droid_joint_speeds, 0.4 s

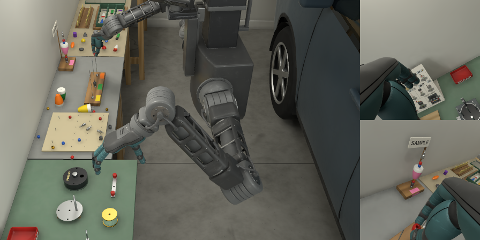R joints 49 96 -63 114 48 -66 105, 474 -557 224, 22 9 -97, 40 -92 0, 1, tips 15 36 125, 16 60 126, 7 44 70, -10 40 62. L joints -10 85 60 105 90 -104 10, 382 529 552, 0 0 -100, -100 0 0, 96, tips 15 12 123, 21 -106 124, 4 -106 125, -13 -107 122. Torso joints 459. Base. Camera 375 1339 1389, -14 -75 -65, -99 15 4

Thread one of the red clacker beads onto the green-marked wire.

[-0.01, -0.14, 0.02, -0.05, -0.07, -0.08, 0.03, 1.00, 0.000, 0.000, 0.000, 0.000, 0.000, 0.000, 0.000, 0.000, 0.000, 0.000, 0.000, 0.000, 0.00, 0.00, 0.00, 0.00, 0.00, 0.00, 0.00, 0.00, 0.000, 0.000, 0.000, 0.000, 0.000, 0.000, 0.000, 0.000, 0.000, 0.000, 0.000, 0.000, 0.000, 0.000, 0.000, 0.000]
